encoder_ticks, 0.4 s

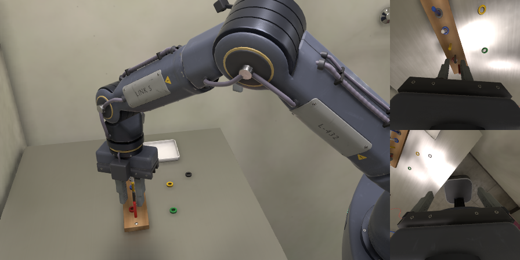R joints -44 35 -10 78 -11 79 38, 445 21 1089, 0 0 -100, 0 -100 0, 110. L joints 14 44 7 77 -29 60 -64, 556 312 894, 0 0 -100, -94 -34 0, 26. Torso joints 516. Camera 106 750 1411, 48 -72 -50, -83 -56 0
1552,2450,1935,2934,1925,2948,2481,110,2204,2546,2123,2923,1722,2726,1316,26,516

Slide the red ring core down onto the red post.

1552,2450,1935,2934,1925,2948,2481,110,2210,2566,2117,2928,1716,2698,1320,26,516
